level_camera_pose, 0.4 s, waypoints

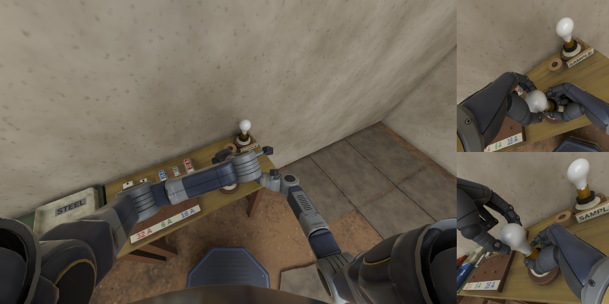R 5 670 333, -92 30 -24, -25 0 97, 14, tips 18 27 124, 17 67 125, 6 45 63, -10 43 56, -22 41 50. L 0 599 332, 0 100 0, 50 0 -87, 51, tips 15 -13 125, 24 -79 126, 6 -79 126, -10 -40 66, -21 -40 59. Base. Head 0 55. Camera 738, 0 82 57, 100 0 0
R501667333408530476475500597014t500500500i500500500m500500500r500500500l500500500 L500650333500600500550500413051t500500500i500500500m500500500r500500500l500500500 B500500500 E500500

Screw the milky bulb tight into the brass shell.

R502669333408531476475501597000t501538483i505462481 L500650333500600499523500403034t501484497i499507499m500507498r500500497l500500497 E501500
